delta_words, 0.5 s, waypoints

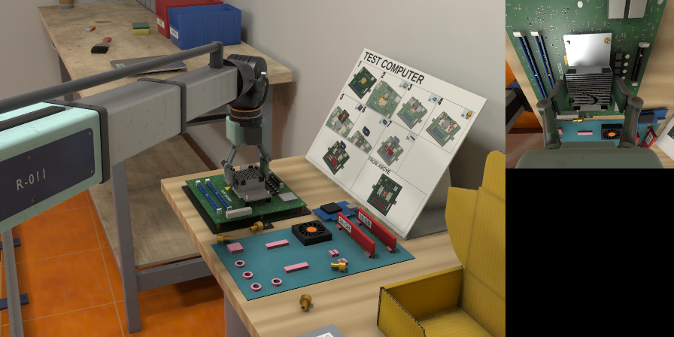R -15 574 1208, 0 100 0, 92 0 39, 68. Base. Camera 628, 0 42 91, 100 1 0

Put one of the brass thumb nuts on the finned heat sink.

R right 3 up 38 near 4 ccw 1
